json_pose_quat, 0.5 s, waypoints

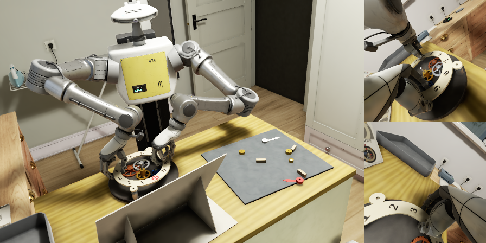R 563 -217 62, 0 1 -100, 23 -97 -1, 25, tips 15 29 134, 26 71 135, 7 68 136, -11 46 60. L 552 -23 62, 0 0 -100, -23 97 0, 25, tips 15 -29 134, 25 -68 135, 7 -73 135, -11 -47 60. Base. Camera 1544 -124 762, -86 17 -48, 25 96 -11
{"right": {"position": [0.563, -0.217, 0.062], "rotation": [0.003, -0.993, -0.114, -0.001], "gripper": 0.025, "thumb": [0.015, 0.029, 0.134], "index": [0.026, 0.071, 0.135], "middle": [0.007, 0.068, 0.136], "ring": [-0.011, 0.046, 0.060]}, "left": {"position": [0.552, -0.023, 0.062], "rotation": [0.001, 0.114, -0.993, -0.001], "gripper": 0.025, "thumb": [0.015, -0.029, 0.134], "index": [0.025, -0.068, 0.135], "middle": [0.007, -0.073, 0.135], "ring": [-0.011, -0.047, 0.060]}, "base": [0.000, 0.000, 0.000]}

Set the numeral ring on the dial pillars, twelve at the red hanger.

{"right": {"position": [0.563, -0.217, 0.051], "rotation": [0.003, -0.993, -0.115, -0.001], "gripper": 0.010, "thumb": [0.014, 0.046, 0.130], "index": [0.024, 0.062, 0.133], "middle": [0.006, 0.060, 0.133]}, "left": {"position": [0.552, -0.023, 0.051], "rotation": [0.001, 0.116, -0.993, 0.000], "gripper": 0.010, "thumb": [0.015, -0.046, 0.129], "index": [0.025, -0.061, 0.133], "middle": [0.007, -0.066, 0.133], "ring": [-0.011, -0.046, 0.060]}}
